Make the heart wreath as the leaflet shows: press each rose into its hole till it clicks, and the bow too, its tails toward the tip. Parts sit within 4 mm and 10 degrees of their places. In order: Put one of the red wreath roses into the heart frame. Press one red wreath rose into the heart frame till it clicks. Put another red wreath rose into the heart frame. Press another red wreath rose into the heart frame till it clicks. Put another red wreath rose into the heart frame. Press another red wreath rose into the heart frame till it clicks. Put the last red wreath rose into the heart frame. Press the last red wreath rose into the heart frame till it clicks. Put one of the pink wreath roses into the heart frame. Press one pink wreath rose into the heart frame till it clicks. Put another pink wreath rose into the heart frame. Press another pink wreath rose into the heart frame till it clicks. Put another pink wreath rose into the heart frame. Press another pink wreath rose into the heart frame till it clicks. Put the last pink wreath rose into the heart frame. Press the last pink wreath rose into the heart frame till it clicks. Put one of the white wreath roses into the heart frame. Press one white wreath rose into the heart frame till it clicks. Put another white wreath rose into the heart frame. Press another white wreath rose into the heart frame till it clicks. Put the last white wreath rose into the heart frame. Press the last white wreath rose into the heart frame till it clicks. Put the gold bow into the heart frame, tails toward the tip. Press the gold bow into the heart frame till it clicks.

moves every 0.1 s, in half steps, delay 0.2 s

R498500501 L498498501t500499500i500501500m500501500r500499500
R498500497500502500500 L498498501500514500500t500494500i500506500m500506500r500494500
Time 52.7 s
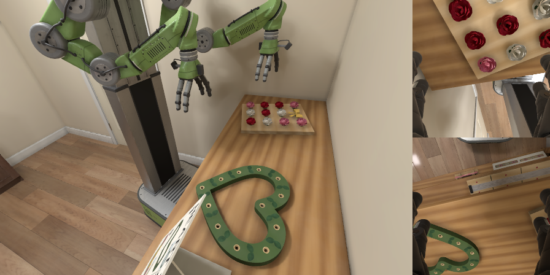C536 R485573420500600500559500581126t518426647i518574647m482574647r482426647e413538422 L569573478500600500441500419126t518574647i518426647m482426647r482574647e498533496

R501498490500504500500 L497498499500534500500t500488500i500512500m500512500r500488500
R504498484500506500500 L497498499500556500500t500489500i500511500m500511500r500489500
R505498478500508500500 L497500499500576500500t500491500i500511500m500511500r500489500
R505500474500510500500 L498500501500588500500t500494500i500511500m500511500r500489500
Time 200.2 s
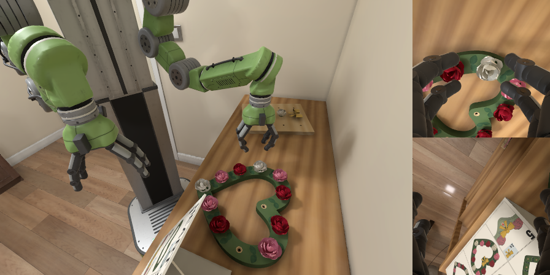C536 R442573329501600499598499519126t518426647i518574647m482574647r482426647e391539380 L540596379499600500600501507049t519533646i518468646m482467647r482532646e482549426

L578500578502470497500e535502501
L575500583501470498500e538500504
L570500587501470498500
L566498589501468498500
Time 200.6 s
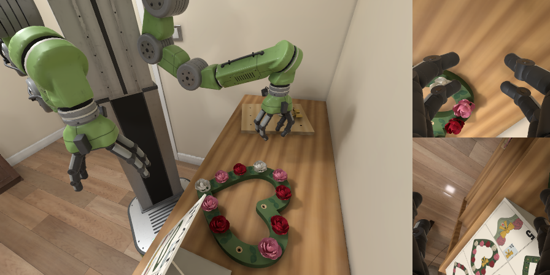C536 R442573329501600499598499519126t518426647i518574647m482574647r482426647e391540380 L558597396499600500596501529049t519533646i518468646m482467647r482532646e490549426

L561500590501468498500
L556500594501468498500
L551500598501468498500
L545498599502468497500
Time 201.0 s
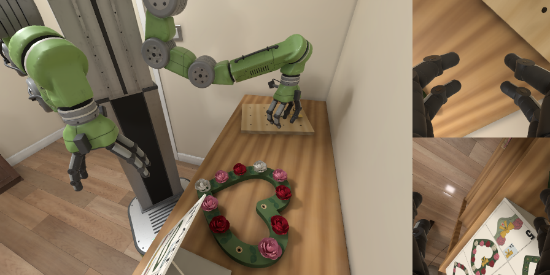C536 R442573329501600499598499519126t518426647i518574647m482574647r482426647e391540380 L570597413499600500588501548049t519533646i518468646m482467647r482532646e496549428

L539500602502468497500
L535498604501468498500
L527498604501468498500
L520498597501470498500
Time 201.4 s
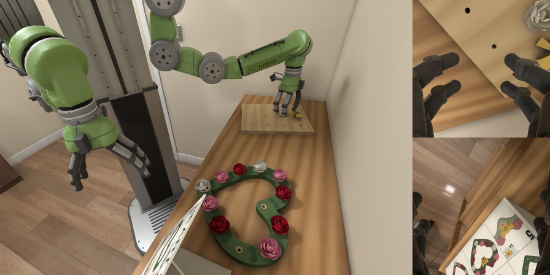C536 R442573329501600499598499519126t518426647i518574647m482574647r482426647e391540380 L580597434499600499574501568049t519533646i518468646m482467647r482532646e504547433

L513500575503478499500
L507498555503486499500
L503498528501492498500
L499498509
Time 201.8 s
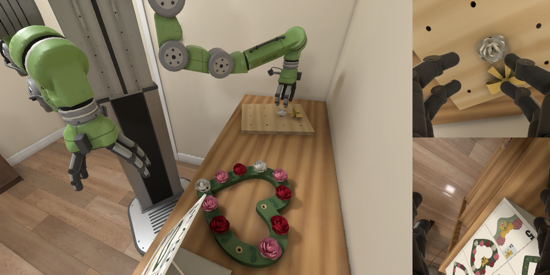C536 R442573329501600499598499519126t518426647i518574647m482574647r482426647e391540380 L585597454499600500558501581049t519533646i518468646m482467647r482532646e510545440

hold
hold
hold
hold
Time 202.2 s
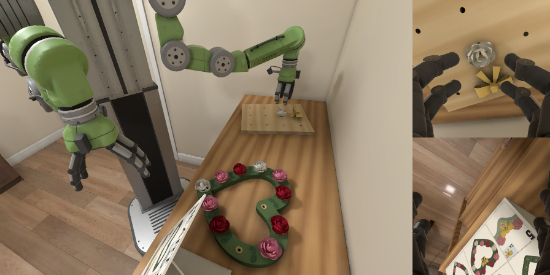C536 R442573329501600499598499519126t518426647i518574647m482574647r482426647e391540380 L586597458500600500555500584049t519533646i518468646m482467647r482532646e511545442

hold
L497498498
hold
hold
hold
